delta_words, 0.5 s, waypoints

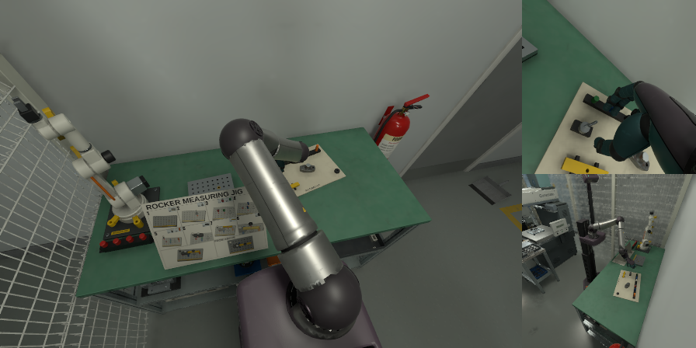R 80 791 643, -1 100 0, -35 0 94, 44, tips 15 17 124, 24 76 125, 6 76 125, -10 40 66, -22 39 59. Base. Head -11 53. Camera 927, 0 80 60, 100 0 0

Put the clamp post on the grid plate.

R left 5 down 29 away 7 ccw 1 open 1t500500500i500500500m500500500r500500499l500500500 B500500500
